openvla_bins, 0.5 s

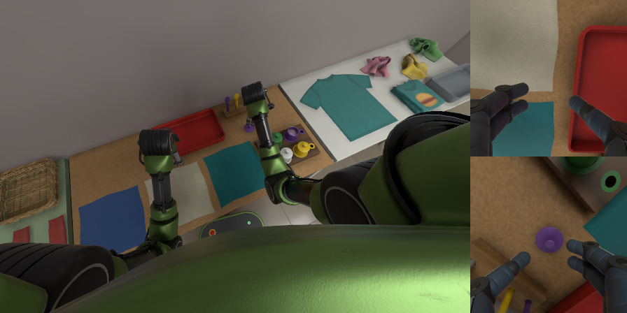R 87 -191 853, 0 42 91, -29 87 -40, 44, tips 0 -31 146, 12 30 147, -12 31 147. L -239 -7 710, 0 42 91, -34 -86 39, 50, tips 0 34 146, 12 -33 146, -12 -33 146. Base. Camera 795, 0 -42 -91

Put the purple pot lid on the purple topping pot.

123 132 142 127 128 126 89 128 128 128 128 128 128 128 128 128 128 128 128 128 128 128 101 128 128 128 128 128 128 128 128 128 128 128 128
